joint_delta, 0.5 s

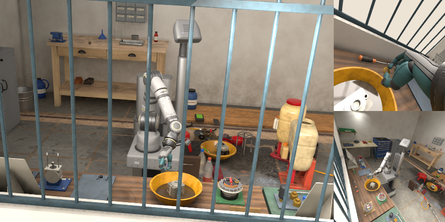R joints 2 4 33 126 -84 39 133, 490 135 950, 38 12 -92, 81 -53 26, 7, tips 15 25 91, 15 52 91, 6 37 55. Torso joints 484. Base. Camera 1966 224 1796, -93 -6 -35, -9 99 5

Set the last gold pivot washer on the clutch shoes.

R455611612363586573326493t500504499i501497499m500500500 B500500500
